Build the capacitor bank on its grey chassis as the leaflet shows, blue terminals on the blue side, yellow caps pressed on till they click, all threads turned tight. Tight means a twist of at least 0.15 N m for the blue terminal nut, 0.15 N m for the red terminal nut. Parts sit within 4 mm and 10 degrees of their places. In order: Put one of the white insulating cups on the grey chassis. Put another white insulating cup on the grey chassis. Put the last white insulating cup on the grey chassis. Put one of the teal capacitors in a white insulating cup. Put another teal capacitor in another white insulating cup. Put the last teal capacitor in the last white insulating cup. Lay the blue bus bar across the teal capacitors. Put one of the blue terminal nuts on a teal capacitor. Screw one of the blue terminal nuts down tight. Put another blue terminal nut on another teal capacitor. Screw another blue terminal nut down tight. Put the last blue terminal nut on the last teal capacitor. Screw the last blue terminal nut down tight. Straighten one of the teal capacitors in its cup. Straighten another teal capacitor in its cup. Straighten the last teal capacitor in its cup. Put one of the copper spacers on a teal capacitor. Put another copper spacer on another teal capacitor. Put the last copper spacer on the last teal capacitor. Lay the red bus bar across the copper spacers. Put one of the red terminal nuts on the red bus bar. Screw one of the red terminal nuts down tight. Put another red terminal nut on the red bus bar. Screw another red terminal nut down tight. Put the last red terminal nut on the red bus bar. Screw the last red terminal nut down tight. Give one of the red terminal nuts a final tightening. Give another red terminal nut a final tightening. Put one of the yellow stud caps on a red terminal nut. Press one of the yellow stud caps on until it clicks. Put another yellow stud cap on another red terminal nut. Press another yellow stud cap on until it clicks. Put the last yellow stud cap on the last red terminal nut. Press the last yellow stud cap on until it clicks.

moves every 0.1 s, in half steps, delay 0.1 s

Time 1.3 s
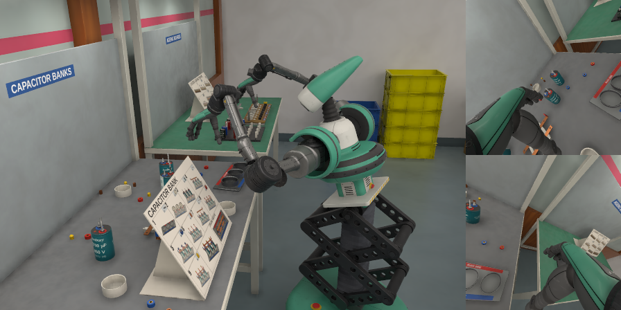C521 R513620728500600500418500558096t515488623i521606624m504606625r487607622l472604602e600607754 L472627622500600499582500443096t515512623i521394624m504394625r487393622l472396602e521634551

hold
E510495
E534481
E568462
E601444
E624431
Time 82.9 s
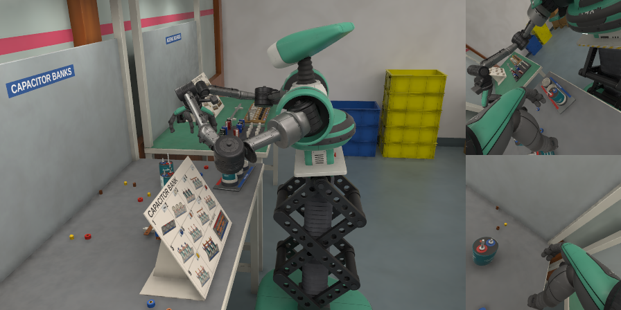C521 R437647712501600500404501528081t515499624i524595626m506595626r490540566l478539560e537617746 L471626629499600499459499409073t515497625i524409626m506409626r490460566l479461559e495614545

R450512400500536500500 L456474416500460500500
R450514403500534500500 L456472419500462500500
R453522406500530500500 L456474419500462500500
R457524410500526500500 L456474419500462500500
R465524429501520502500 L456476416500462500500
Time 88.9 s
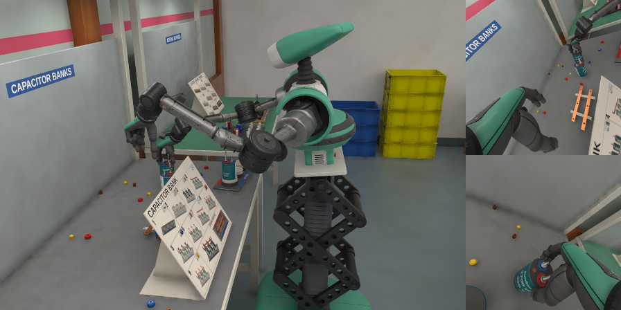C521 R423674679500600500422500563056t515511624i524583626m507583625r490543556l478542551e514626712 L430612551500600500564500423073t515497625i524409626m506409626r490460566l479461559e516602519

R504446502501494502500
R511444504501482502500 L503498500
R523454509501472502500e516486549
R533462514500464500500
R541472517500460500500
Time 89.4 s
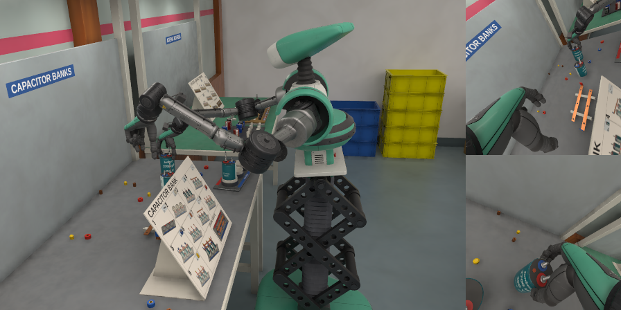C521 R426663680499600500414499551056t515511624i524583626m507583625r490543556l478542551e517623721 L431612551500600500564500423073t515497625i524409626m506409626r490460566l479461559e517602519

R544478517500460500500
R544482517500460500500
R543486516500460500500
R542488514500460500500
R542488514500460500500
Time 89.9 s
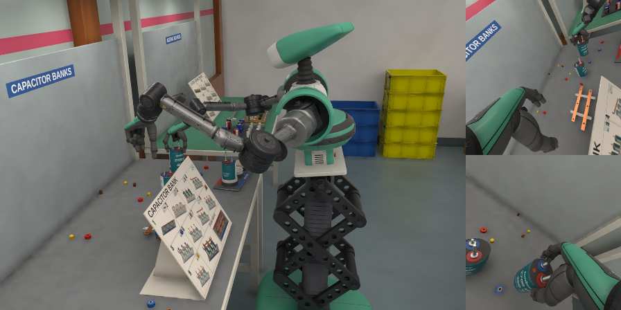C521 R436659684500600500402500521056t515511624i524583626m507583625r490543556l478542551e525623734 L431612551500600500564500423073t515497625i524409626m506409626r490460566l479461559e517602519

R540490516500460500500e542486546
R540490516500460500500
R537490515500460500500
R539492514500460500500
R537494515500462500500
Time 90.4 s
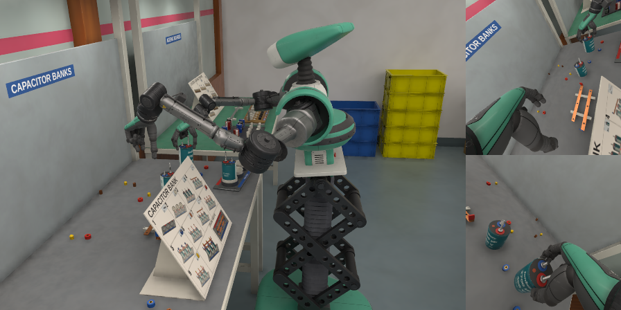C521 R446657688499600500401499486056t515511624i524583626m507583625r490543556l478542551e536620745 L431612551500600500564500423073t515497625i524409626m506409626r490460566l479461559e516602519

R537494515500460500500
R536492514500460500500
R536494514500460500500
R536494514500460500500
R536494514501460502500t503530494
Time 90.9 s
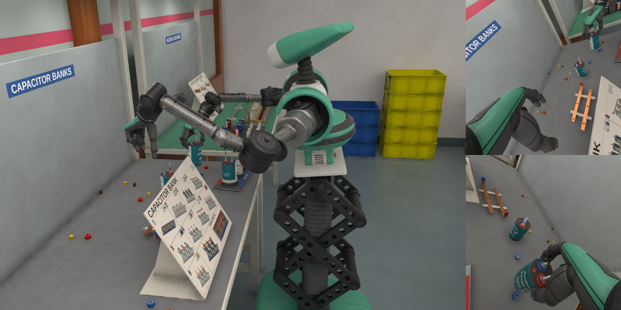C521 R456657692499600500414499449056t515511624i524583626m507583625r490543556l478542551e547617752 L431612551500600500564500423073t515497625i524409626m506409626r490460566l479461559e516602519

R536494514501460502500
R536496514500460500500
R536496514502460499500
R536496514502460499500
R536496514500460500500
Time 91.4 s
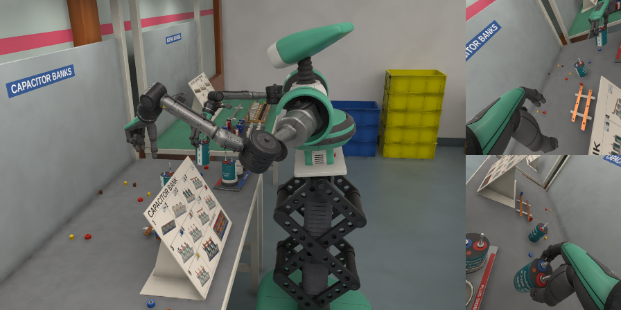C521 R465656696499600500437499422056t516511624i524583626m507583625r490543556l478542551e553616755 L431612551500600500564500423073t515497625i524409626m506409626r490460566l479461559e516602519

R536496514500460500500
R536496514501460502500e511490506
R537496513503460500500e510490505
R537496515502460499500e510492505
R537496515502460499500
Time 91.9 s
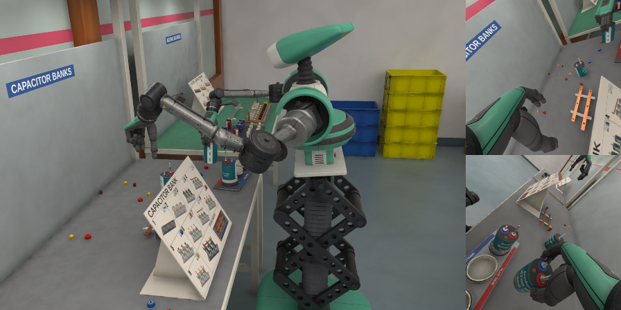C521 R473656699498600500465500406056t516511624i524583626m507583625r490543556l478542551e555614756 L431612551500600500564500423073t515497625i524409626m506409625r490460566l479461559e517602519

R537498515502460499500
R537496513500460500500
R539496514500460500500
R539498514503460500500
R540498516503460500500
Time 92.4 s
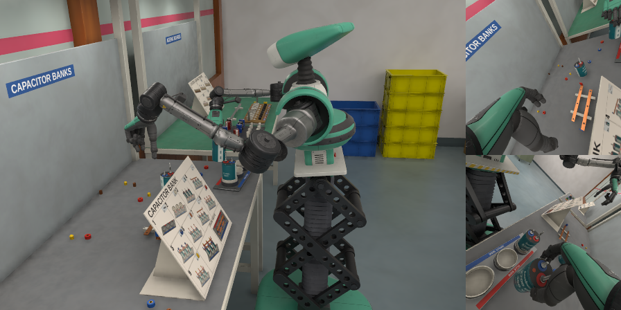C521 R483655702498600500500500400056t516511624i524583626m507583625r490543556l478542551e557613757 L431612551500600500564500423073t515497625i524409626m506409626r490460566l479461559e517602519

R542498514502460499500
R543498516502462499500
R543500516502460499500
R546500516502460499500
R546502516502460499500
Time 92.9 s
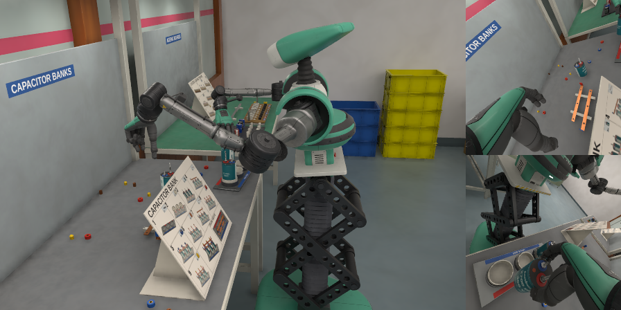C521 R493656707498600500534501406056t516511624i524583626m507583625r490543556l478542551e559613758 L431612551500600500564500423073t515497625i524409626m506409626r490460566l479461559e517602519

R546506516501462502500
R546510516501462502500
R537514515502470499500t501530494m499485497
R522522510502480499500
R508520503502490499500
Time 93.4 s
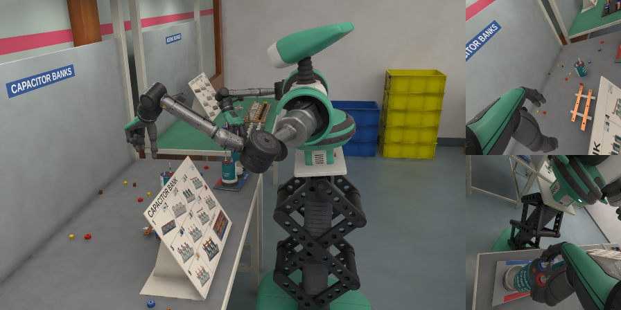C521 R505659711498600500564502423056t516511624i524583626m506583625r490543556l478542551e563612759 L431612551500600500564500423073t515497625i524409626m506409625r490460566l479461559e517602519

hold
R502500499
hold
hold
hold
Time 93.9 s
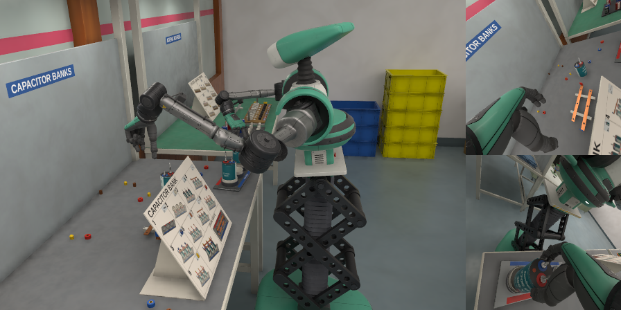C521 R505661711498600501566502425056t516511624i524583626m506583625r490543556l478542551e563613759 L431612551500600500564500423073t515497625i524409626m506409626r490460566l479461559e517602519

R503498500
R504498502500498497500
R507498502502498496500
hold
R506498500502500499500
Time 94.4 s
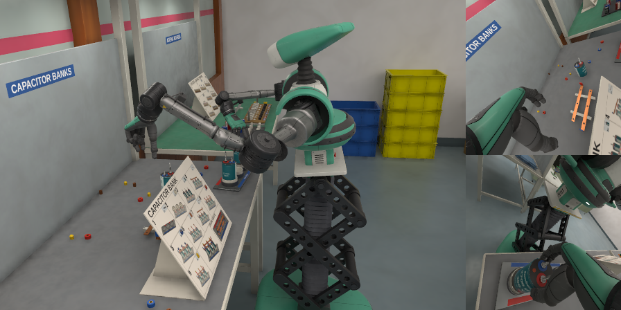C521 R506662712500600501567501426056t516511624i524583626m506583625r490543556l478542551e562613758 L431612551500600500564500423073t515497625i524409626m506409625r490460566l479461559e517602519

R504502502502500499500
R503506500
R500506500500494500500
R500504500500484500500
R502504499500478500500t500530494m500485497
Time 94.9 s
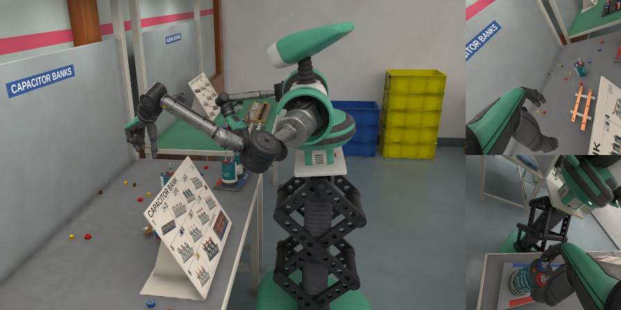C521 R507663712500600502569501427056t515511624i524583626m506583625r490543556l478542551e562613758 L431612551500600500564500423073t515497625i524409626m506409626r490460566l479461559e517602519

R502504499500476500500e482504494
R502502499500474500500
R500502500500474500500
R502504499502480499500
R502506499
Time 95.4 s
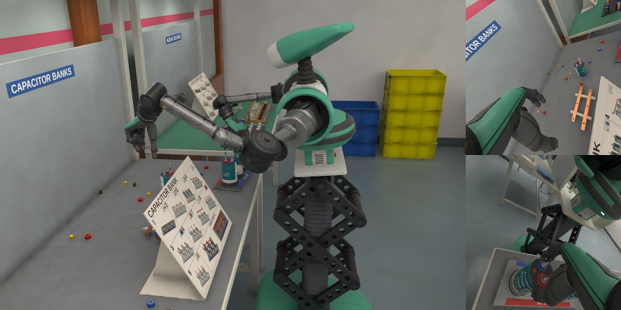C521 R507665712501600502584501445056t514511624i524583626m506583625r490543556l478542551e557615757 L431612551500600500564500423073t515497625i524409626m506409626r490460566l479461559e517602519

R500506500
R500508500
R500508500
R500508500
R500508500t503530494
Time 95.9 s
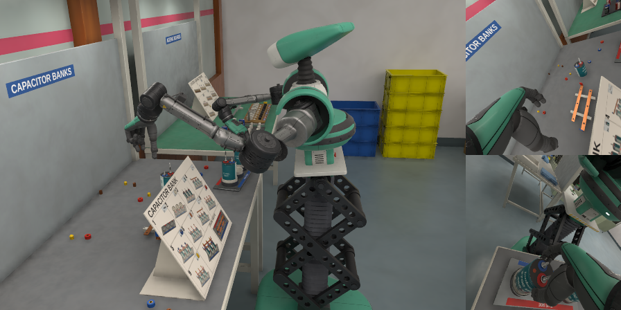C521 R507668712501600502584500446056t514511624i524583626m506583625r490543556l478542551e557616756 L431612551500600500564500423073t515497625i524409626m506409626r490460566l479461559e517602519

R502508499
R502506499
R502506499
R500506500
hold
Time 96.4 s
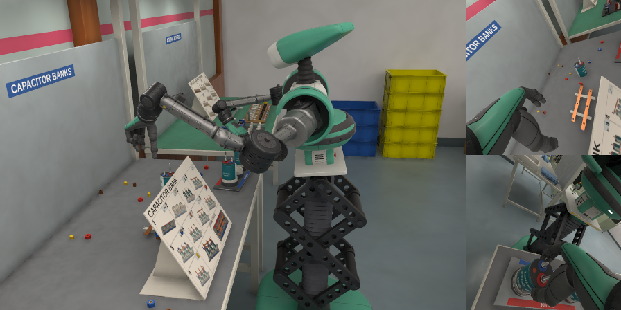C521 R507670712501600502584501446056t514511624i524583626m506583625r490543556l478542551e557617756 L431612551500600500564500423073t515497625i524409626m506409626r490460566l479461559e517602519

hold
hold
R500498500
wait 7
Rt502521497i498489499m500489498
R501500502t501506500i500497500m500497500
Rt500499500i500501500m500501500
Rt500499500i500501500
Rt500499500i500502500m500502500
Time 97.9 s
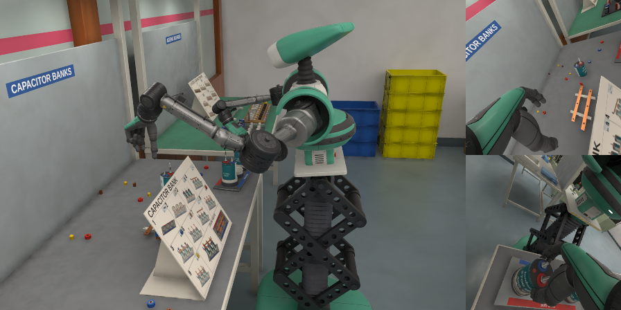C521 R507670712501600502584500446061t514509624i524585626m506585626r490543556l478542551e557617756 L431612551500600500564500423073t515497625i524409626m506409626r490460566l479461559e517602519

Rt500499500i500502500m500502500
R502500499t500493500i500506500m500506500r500499502l500499501
R502500499i500506500m500507500r500498503l501498503
Ri500503500m500503500r500498506l501498505
Rt501499500r500500504l500500504
Rr500499503l500500502
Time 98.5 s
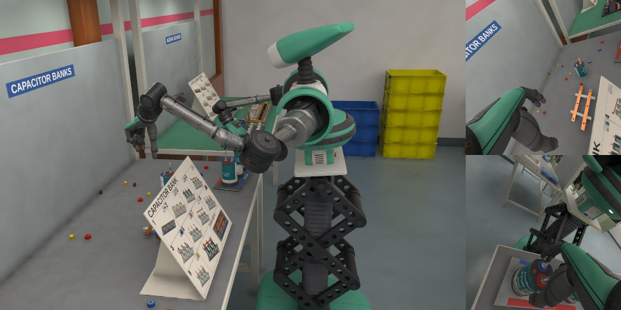C521 R507670712501600502584501446074t514502624i524591626m506591626r490541561l479539555e557617756 L431612551500600500564500423073t515497625i524409626m506409626r490460566l479461559e517602519

Rr500500502l500500502
Rr500500502
Rr500500502l500500502
Rr500500502
Rt500501500
Rr500499501l501500501
R500494500r500499501
R500470500
R500440500t500496500i500504500m500504500
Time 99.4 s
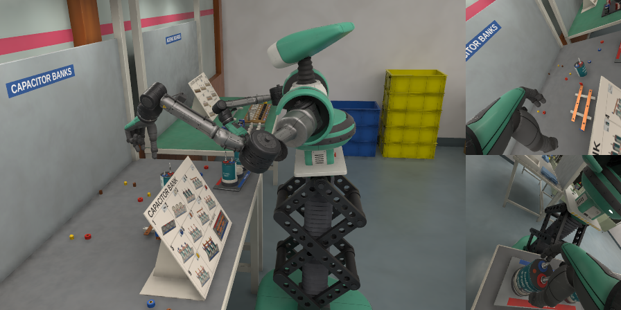C521 R507670712501600502584500446073t515503624i524591626m506591626r490540566l479540559e557617756 L431612551500600500564500423073t515497625i524409626m506409626r490460566l479461559e517602519

R500414500
R497406497500502500500
R485416486498514501500
R469436474498526501500
R452460460500536500500
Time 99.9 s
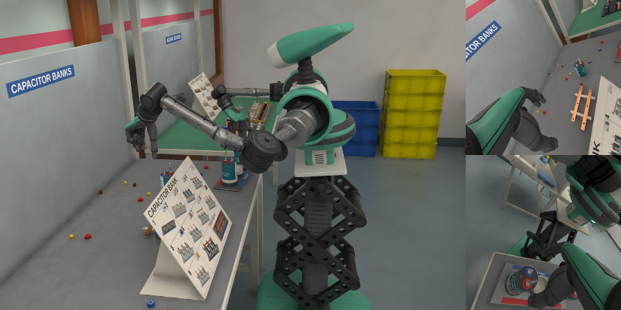C521 R506651711500600502582501443080t515499624i524595626m506594626r490540566l479540559e556613757 L431612551500600500564500423073t515497625i524409626m506409626r490460566l479461559e517602519

R441474453500540500500
R438486450500540500500
R442490452498540501500e464502483
R444496453498540501500
R445498455498542501500
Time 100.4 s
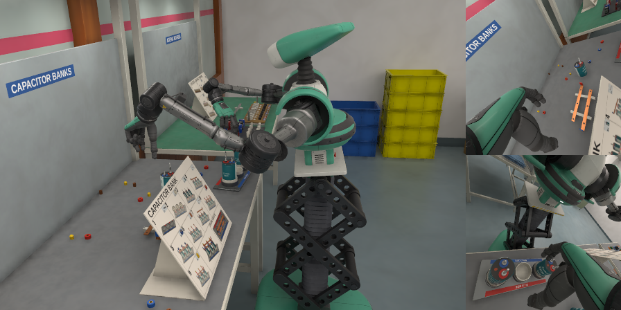C521 R490644698501600502556501417080t515499624i524595626m506594626r490540566l479540559e543614751 L431612551500600500564500423073t515497625i524409626m506409626r490460566l479461559e517602519

R446500457498540501500
R448500458498540501500
R448502458500540503500
R451502458500540503500
R451502458498540501500
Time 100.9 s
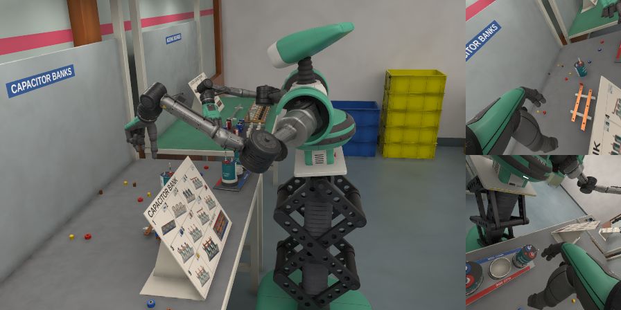C521 R477644687501600502524501403080t515499624i524595626m506594626r490540566l479540559e537616747 L431612551500600500564500423073t515497625i524409626m506409626r490460566l479461559e517602519

R449504460498542501500
R449504460500542503500
R452504460500540503500
R452504460498540501500e480498486
R449506460498540501500e478496484
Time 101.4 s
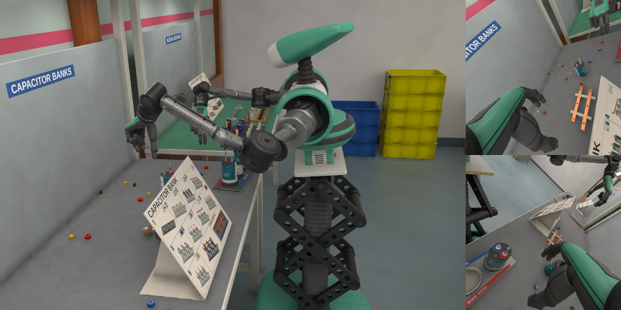C521 R464645676501600501488501401080t515499624i524595626m506594626r490540566l479540559e531617742 L431612551500600500564500423073t515497625i524409626m506409626r490460566l479461559e517602519

R449506460500540503500
R451506458500540503500
R449508457500540503500
R446508457498540501500
R446510457498540501500
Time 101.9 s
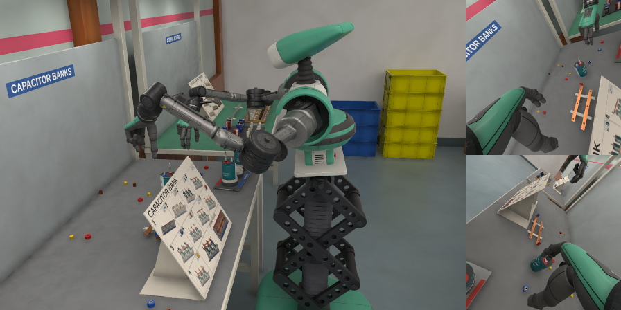C521 R452647667501600501457501410080t515499624i524595626m506594626r490540566l479540559e526616737 L431612551500600500564500423073t515497625i524409626m506409626r490460566l479461559e516602519

R445510455498540501500
R444512453500540503500
R441514450501540502500
R438518450501540502500
R440522452501538502500
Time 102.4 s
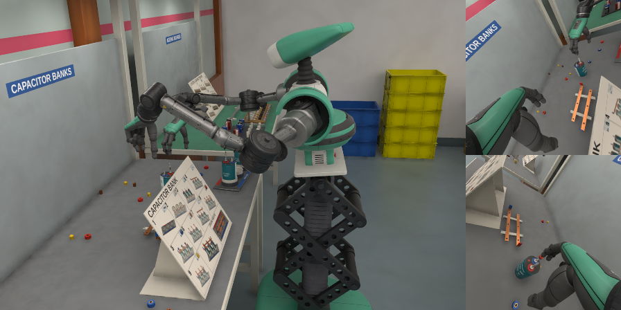C521 R437650654501600500426501432080t515499624i524595626m506594626r490540566l479540559e515616723 L431612551500600500564500423073t515497625i524409626m506409625r490460566l479461559e516602519

R450524461500530503500
R467520471500522503500
R483512486
hold
hold
